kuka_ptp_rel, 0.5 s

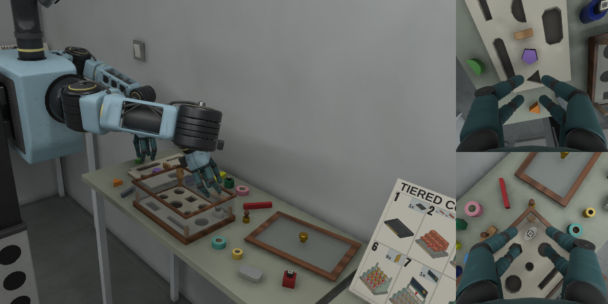R joints 93 68 -114 132 -130 85 26, 417 -300 120, 33 -33 -89, -71 -70 0, 42, tips 19 -30 131, 19 29 131, -19 28 132, -19 -29 132. L joints 86 30 -104 105 -98 76 -28, 420 68 90, 0 0 -100, -26 -97 0, 25, tips 19 22 131, 19 -20 131, -19 -21 130, -19 20 131. Torso joints 746. Base. Camera -318 -1092 704, 65 65 -40, 72 -69 4

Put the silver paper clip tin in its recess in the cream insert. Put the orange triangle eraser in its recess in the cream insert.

R: PTP_REL {A1 2.42, A2 23.63, A3 3.88, A4 -4.68, A5 13.81, A6 -3.78, A7 -18.88}
R: GRIP(46.1)
L: PTP_REL {A1 -2.04, A2 4.23, A3 -5.29, A4 17.33, A5 -9.48, A6 -1.15, A7 24.81}
L: GRIP(29.6)
SET_torso({t1 -1.2})
